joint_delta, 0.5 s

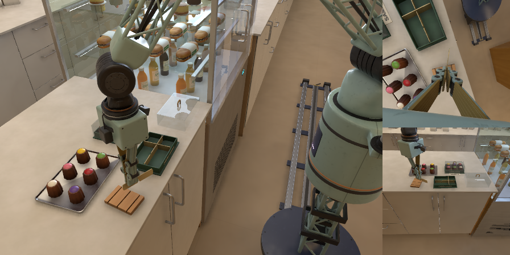R joints -38 46 100 1 34 -24, 664 496 84, 0 1 -100, -88 47 0, 0. Torso joints 269. Base. Camera 282 1014 748, 27 -74 -61, -94 -35 1

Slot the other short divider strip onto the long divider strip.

R539489527489488690499 B500500500
